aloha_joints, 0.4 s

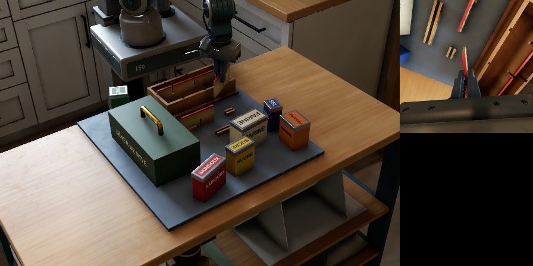R joints -43 27 -42 119 26 44 40, 482 64 120, 0 0 -100, -82 -57 0, 4. Torso joints 547. Base. Camera 1726 -684 1015, -70 38 -60, 49 87 -3
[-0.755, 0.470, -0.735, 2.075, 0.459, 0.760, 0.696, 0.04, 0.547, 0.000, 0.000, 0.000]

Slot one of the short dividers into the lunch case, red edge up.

[-0.726, 0.386, -0.689, 2.146, 0.366, 0.733, 0.469, 0.00, 0.547, 0.000, 0.000, 0.000]
